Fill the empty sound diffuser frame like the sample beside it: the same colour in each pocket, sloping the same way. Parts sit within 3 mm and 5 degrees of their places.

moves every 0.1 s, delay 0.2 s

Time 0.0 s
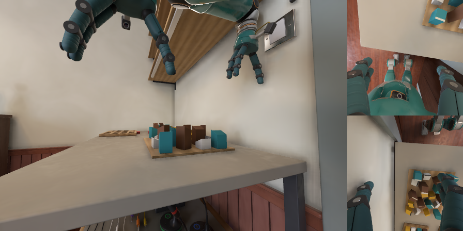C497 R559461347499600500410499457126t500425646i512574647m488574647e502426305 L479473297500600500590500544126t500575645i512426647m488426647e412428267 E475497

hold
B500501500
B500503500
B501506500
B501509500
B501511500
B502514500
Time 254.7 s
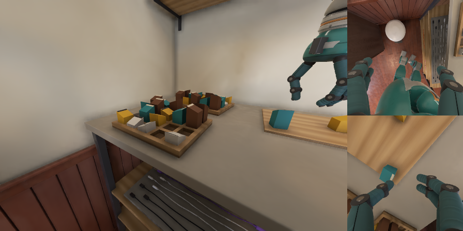C520 R590514326500600500510500401046t500468646i512531647m488531647e623429264 L439477254500600500571500570126t500575645i512426647m488426647e376432217 E474520

R562503501500517499500e500499492
R562503501500516499500e501501496
R562503500500516499500e502503500
R561504499500516499500e502505504
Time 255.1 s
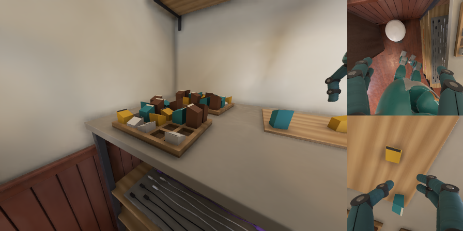C520 R617515327499600500484500401046t500468646i512531647m488531647e624429258 L439477254500600500571500570126t500575645i512426647m488426647e376432217 E474520

R561506498500515499500e503508508
R559509498500514500500
R552512498501512499500
R542515497501510499500
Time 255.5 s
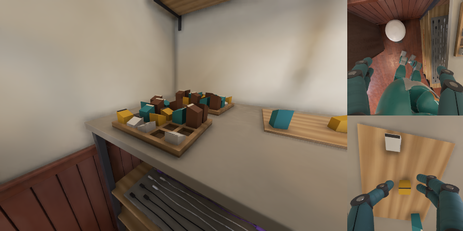C520 R643517327500600499461499408046t500468646i512531647m488531647e625431260 L439477254500600500571500570126t500575645i512426647m488426647e376432217 E474520

R528515498500507499500
R515515499
R505510500500501499500
R501503500
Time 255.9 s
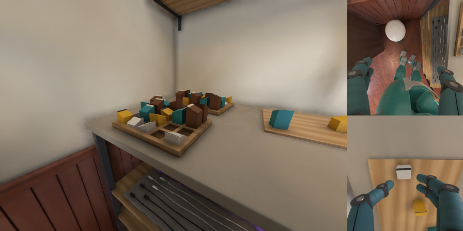C520 R661523326499600500448499415046t500468646i512531647m488531647e626436266 L439477254500600500571500570126t500575645i512426647m488426647e376432217 E474520

hold
hold
R500506500
R500512499500501501500
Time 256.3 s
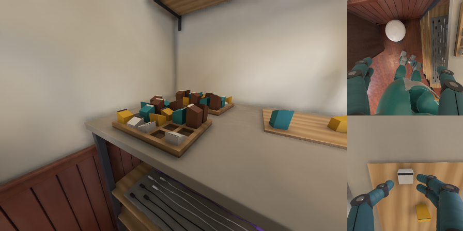C520 R663526326500600500447500415046t500468646i512531647m488531647e626437268 L439477254500600500571500570126t500575645i512426647m488426647e376432217 E474520

R500516499
R500516499
R500514500
R500510500
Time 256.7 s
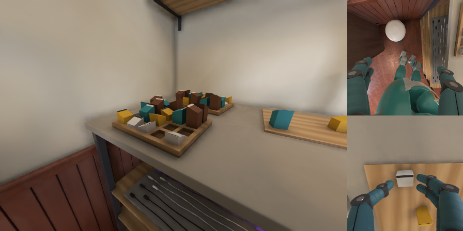C520 R663530325499600500446499416046t500468646i512531647m488531647e626438269 L439477254500600500571500570126t500575645i512426647m488426647e376432217 E474520

hold
R500501500
hold
hold
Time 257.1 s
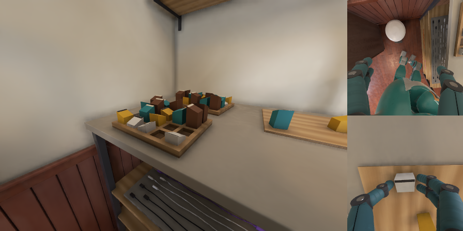C520 R663534325499600500446499416046t500468646i512531647m488531647e626440271 L439477254500600500571500570126t500575645i512426647m488426647e376432217 E474520

Rt500506500i500495500m500495500
hold
Rt500506500i500495500m500495500
Rt500506500i500495500m500495500
Rt500501500i500495500m500495500
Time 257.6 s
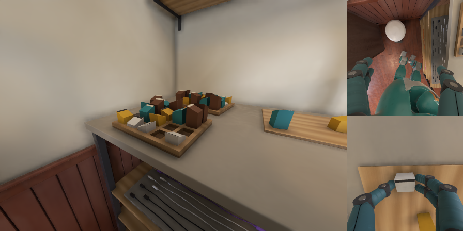C520 R663534325499600500446499416038t500473646i512527647m488527647e626440271 L439477254500600500571500570126t500575645i512426647m488426647e376432217 E474520

Rt500503499i500498499m500498499
Rt500507498i500496499m500496499
Rt500512496i500494498m500494498
R500495500i500493498m500493498
R500485500t500511497i500492498m500491498
R495474500500498500500e501493485
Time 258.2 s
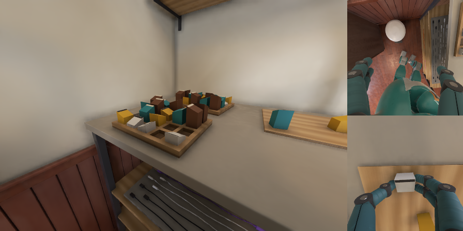C520 R663534325499600500446499416034t500475646i512526647m488526647e626440271 L439477254500600500571500570126t500575645i512426647m488426647e376432217 E474520

R487467501500496500500e500489480
R472468502500493500500e499485478
R454475502500489500500e497483479
R442484503500486500500e496485482
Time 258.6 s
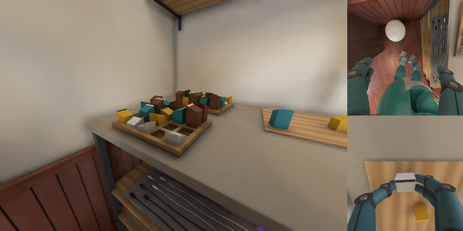C520 R660524326499600500449500414033t500475645i512526647m488526647e626436266 L439477254500600500571500570126t500575645i512426647m488426647e376432217 E474520

R438490503500484501500e496489487
R438493502500483501500e497492492
R437495502500483501500e498495497
R437496502500482501500e499498502
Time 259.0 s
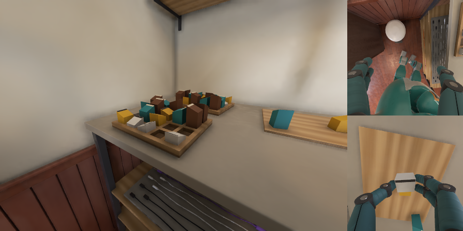C520 R638516326500600500466500406033t500475645i512526647m488526647e625430258 L439477254500600500571500570126t500575645i512426647m488426647e376432217 E474520

R437496501500482500500e499500506
R437496501500482500500e499503511
R437496501499481501500e500505517
R437495501499481501500i500489497m500496499e500507522
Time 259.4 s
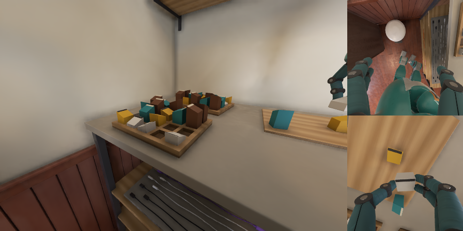C520 R611514327500600500492500400033t500476645i512526647m488525647e624428258 L439477254500600500571500570126t500575645i512426647m488426647e376432217 E474520

R437495501500481501500e499510527
R437496500500481501500
R437496500500481501500
R437496499500481500500
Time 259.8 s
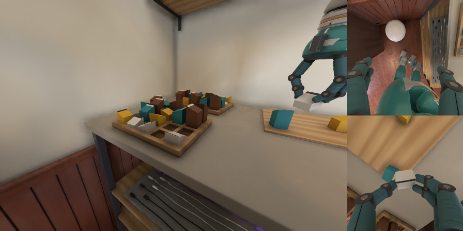C520 R584512327500600500520500402031t500476645i512526647m488522646e624431267 L439477254500600500571500570126t500575645i512426647m488426647e376432217 E474520

R437496499500481500500
R437496499499481501500
R437496499499482501500
R437496498500483500500e462527555
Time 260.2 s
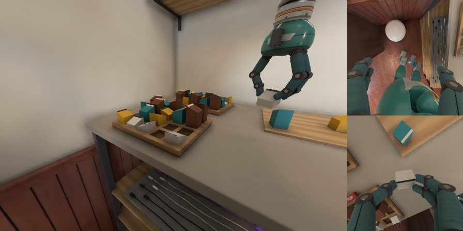C520 R557510326500600500547500412031t500476645i512526647m488522646e619439286 L439477254500600500571500570126t500575645i512426647m488426647e376432217 E474520

R437497498500483500500e456523551
R437500497500484500500
R438504497500485501500
R447512497500487501500
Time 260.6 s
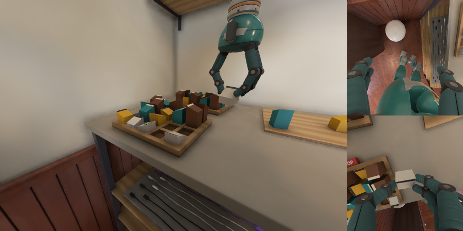C520 R531508326500600500568500427031t500476645i512526647m488522646e604451309 L439477254500600500571500570126t500575645i512426647m488426647e376432217 E474520

R462523498500491500500
R479528499500495500500
R493526499
R499520500
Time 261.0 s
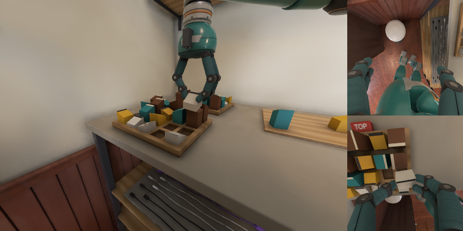C520 R509513325501600500581499441031t500476645i512526647m488522646e583460323 L439477254500600500571500570126t500575645i512426647m488426647e376432217 E474520

R501514500
R500508500
hold
hold
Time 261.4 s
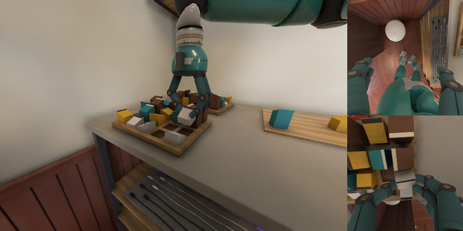C520 R506522324500600500582500442031t500476645i512526647m488522646e581464324 L439477254500600500571500570126t500575645i512426647m488426647e376432217 E474520

hold
R500500500497500501500
R500500501494501502500
R500500503487503503500
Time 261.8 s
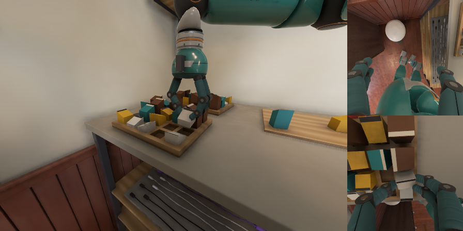C520 R506523324500600499582500442031t500476645i512526647m488522646e581465324 L439477254500600500571500570126t500575645i512426647m488426647e376432217 E474520

R500501503481504504500
R499501503484503504500
R499502502490502502500
R499506500495501501500
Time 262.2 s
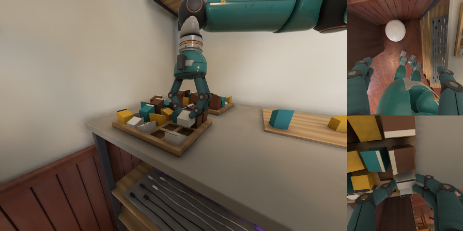C520 R506523325495598479579491440031t500476645i512526647m488522646e583466323 L439477254500600500571500570126t500575645i512426647m488426647e376432217 E474520

R500510499
R501511500
R501510500
R500508500e499499500
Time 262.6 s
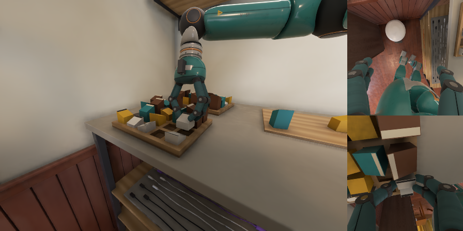C520 R506526325493596472579488440031t500476645i512526647m488522646e583469323 L439477254500600500571500570126t500575645i512426647m488426647e376432217 E474520

R499506500
R500505501
R500507500
R500507500
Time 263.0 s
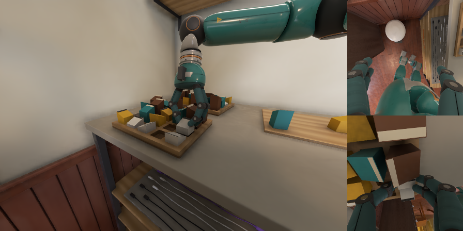C520 R506530325493596472579488440031t500476645i512526647m488522646e583469323 L439477254500600500571500570126t500575645i512426647m488426647e376432217 E474520

R500508500
R500505500
hold
hold
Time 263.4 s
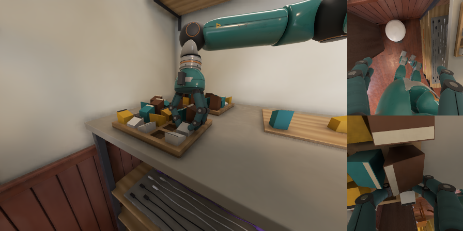C520 R506533325493596472579488440031t500476645i512526647m488522646e583471323 L439477254500600500571500570126t500575645i512426647m488426647e376432217 E474520

Rt500505499i500494499m500498500
Rt500501500i500499500m500500501
Rt500498500i500502500m500502500
Rt500497500i500503500m500503500
Rt500496500i500504500m500505500
Rt500494500i500505500m500508500
Ri500502500
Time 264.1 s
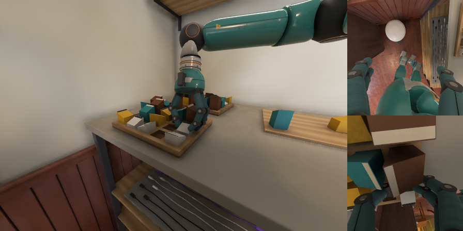C520 R506533325493596472579488440036t500474646i512529647m488524646e583471323 L439477254500600500571500570126t500575645i512426647m488426647e376432217 E474520

hold
hold
hold
R500494500
R500484500
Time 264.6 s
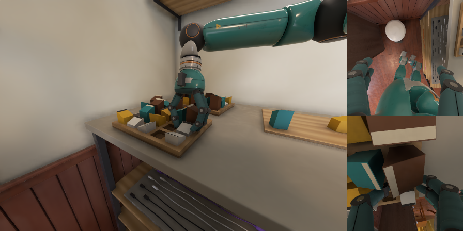C520 R506533325493596472579488440046t500468646i512531647m488531646e583471323 L439477254500600500571500570126t500575645i512426647m488426647e376432217 E474520

R500471500
R500459500
R513458501501499500500
R536466502502498500500
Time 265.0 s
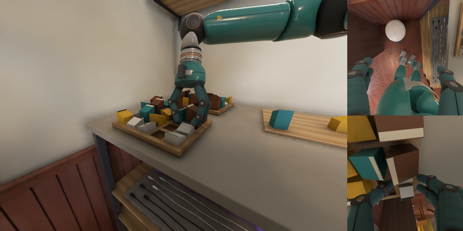C520 R506526325493596473579488440046t500468646i512531647m488531646e583468323 L439477254500600500571500570126t500575645i512426647m488426647e376432217 E474520

R556478503503498499500
R564489503504498499500
R565497503504497499500
R565500504504496499500
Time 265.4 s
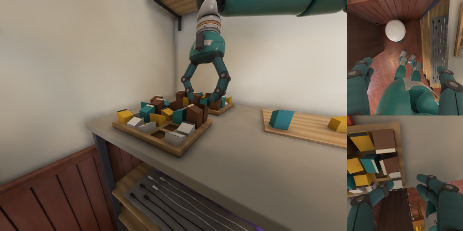C520 R520512326494597476580490441046t500468646i512531647m488531646e595459317 L439477254500600500571500570126t500575645i512426647m488426647e376432217 E474520

R566501504504496499500
R566502504505496499500
R566502504505497499500
R566502503505497499500e516471453
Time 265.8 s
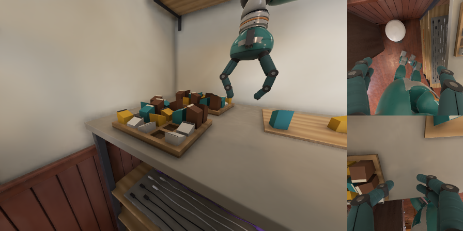C520 R548511328496598481583493444046t500468646i512531647m488531646e613448299 L439477254500600500571500570126t500575645i512426647m488426647e376432216 E474520

R566502504505496499500
R565502504505496499500
R566502503504496499500
R566502503504496499500
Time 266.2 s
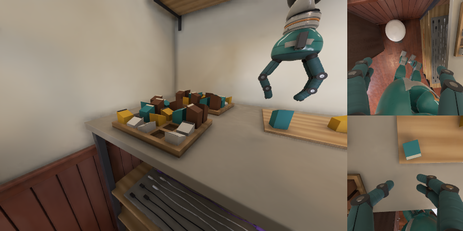C520 R576512330497599489585497448046t500468646i512531647m488531646e621435278 L439477254500600500571500570126t500575645i512426647m488426647e376432217 E474520

R566504504504496498500e503494478
R565506504505497498500
R560509503504497498500
R551512503503497499500
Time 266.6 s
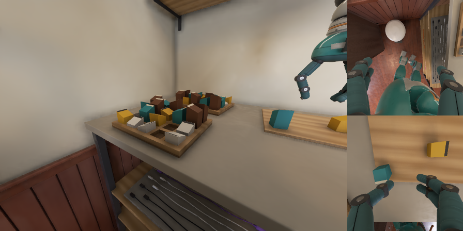C520 R604513331498600494588499452046t500468646i512531647m488531646e622429267 L439477254500600500571500570126t500575645i512426647m488426647e376432217 E474520

R537516502502498499500
R522517501
R510513500501499499500
hold
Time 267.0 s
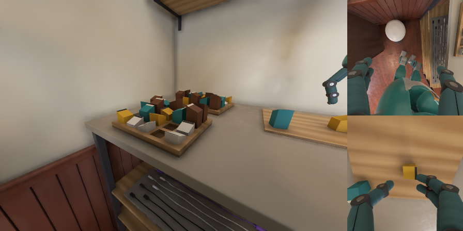C520 R626518333499600499589500455046t500468646i512531647m488531646e623429265 L439477254500600500571500570126t500575645i512426647m488426647e376432217 E474520

hold
R499500500
hold
R499506500
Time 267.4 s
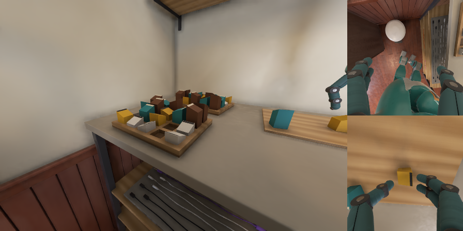C520 R628522333500600500590500456046t500468646i512531647m488531646e623430266 L439477254500600500571500570126t500575645i512426647m488426647e376432217 E474520

R498515499499500501500
R498521499
R499520500
R500517500
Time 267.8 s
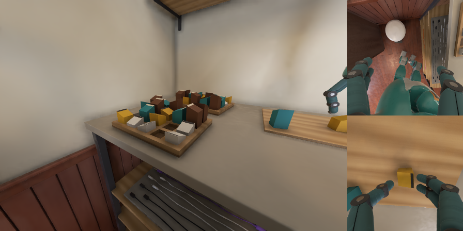C520 R628526333499600499590500456046t500468646i512531647m488531646e623431267 L439477254500600500571500570126t500575645i512426647m488426647e376432217 E474520

R500512500
R500507500
hold
hold
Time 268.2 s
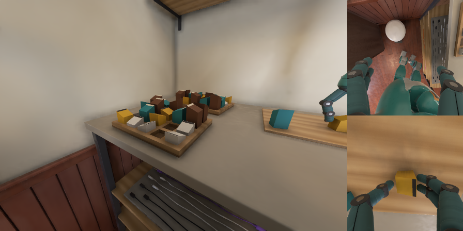C520 R628532332499600499590500456046t500468646i512531647m488531646e623433270 L439477254500600500571500570126t500575645i512426647m488426647e376432217 E474520

hold
Rt500505500i500495500m500496500
hold
Rt500505500i500494500m500496500
Rt500505500i500494500m500496500
Rt500505500i500494500m500496500
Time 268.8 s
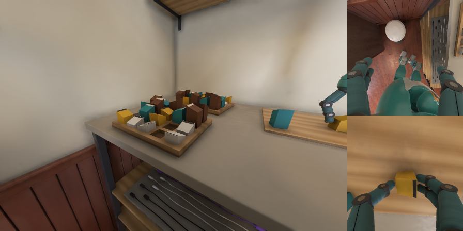C520 R627532333499600499590500456040t500471646i512528647m488529646e623433271 L439477254500600500571500570126t500575645i512426647m488426647e376432217 E474520

Rt500501500i500499500m500496501
Rt500504499i500497499m500498500
Rt500508498i500494498m500496499
Rt500512496i500491497m500493497
hold
R500495500t500512497i500491498m500492498
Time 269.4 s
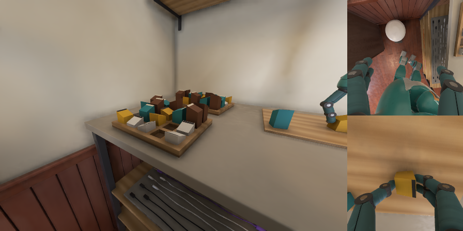C520 R627532333499600499590500456034t500474646i512525647m488526647e623433271 L439477254500600500571500570126t500575645i512426647m488426647e376432217 E474520

R500484500t500511497i500490498e502498491
R498472500500499500500
R495461499500498500500
R480461498500495500500
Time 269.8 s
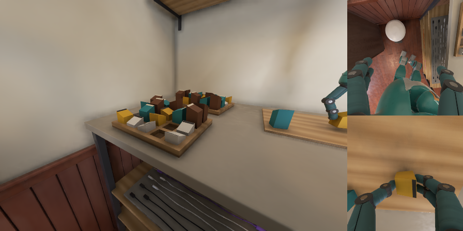C520 R627528333499600499590500456033t500475646i512525647m488526646e623432269 L439477254500600500571500570126t500575645i512426647m488426647e376432217 E474520

R459470497500490500500
R443481496500485500500
R437488495500483500500e500501501
R435493495500482501500
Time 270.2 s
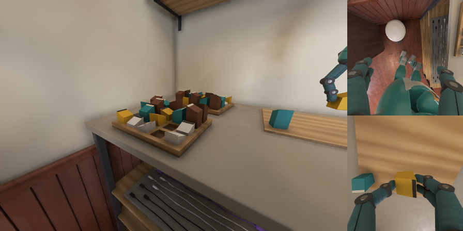C520 R615514332500600499594500466033t500475646i512525647m488526646e623428263 L439477254500600500571500570126t500575645i512426647m488426647e376432217 E474520

R435496496500482501500
R435497495499481501500
R435497495500481501500
R435497495500480501500
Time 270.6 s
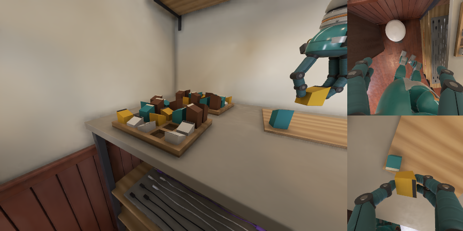C520 R588511329500600500600500492033t500475646i512525647m488526646e623429266 L439477254500600500571500570126t500575645i512426647m488426647e376432217 E474520

R435498495500480500500
R436498495500480500500
R435497495500480501500
R435497495499480501500e471533557
